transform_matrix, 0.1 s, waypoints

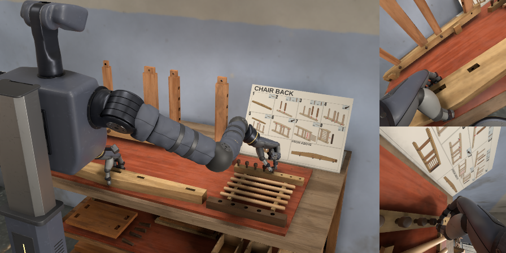R 585 -545 59, -24 -45 -86, 87 -50 2, 3, tips 15 34 124, 16 59 125, 6 45 63, -10 43 56, -22 42 51. L 320 -2 36, 0 -9 -100, -100 1 0, 69, tips 15 -4 125, 21 -88 126, 4 -89 125, -13 -88 122, -28 -88 109. Base. Camera -985 -917 1000, 82 38 -43, 41 -91 -1
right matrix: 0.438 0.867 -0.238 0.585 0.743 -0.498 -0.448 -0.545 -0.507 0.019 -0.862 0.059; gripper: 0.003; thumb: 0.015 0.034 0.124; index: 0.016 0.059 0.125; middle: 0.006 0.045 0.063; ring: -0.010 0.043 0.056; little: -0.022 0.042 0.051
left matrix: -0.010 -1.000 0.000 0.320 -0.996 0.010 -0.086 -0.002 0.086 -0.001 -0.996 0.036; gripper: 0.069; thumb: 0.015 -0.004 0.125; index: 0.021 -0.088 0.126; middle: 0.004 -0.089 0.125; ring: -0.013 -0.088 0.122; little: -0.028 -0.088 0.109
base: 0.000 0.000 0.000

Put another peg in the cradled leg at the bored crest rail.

right matrix: 0.438 0.867 -0.238 0.584 0.742 -0.498 -0.448 -0.545 -0.507 0.020 -0.862 0.059; gripper: 0.000; thumb: 0.016 0.044 0.121; index: 0.017 0.048 0.121; middle: 0.006 0.044 0.064; ring: -0.010 0.042 0.056; little: -0.021 0.042 0.051
left matrix: -0.007 -1.000 0.002 0.320 -0.996 0.007 -0.085 -0.002 0.085 -0.002 -0.996 0.037; gripper: 0.053; thumb: 0.018 -0.052 0.114; index: 0.020 -0.063 0.123; middle: 0.004 -0.076 0.124; ring: -0.013 -0.083 0.122; little: -0.028 -0.083 0.109
base: 0.000 0.000 0.001
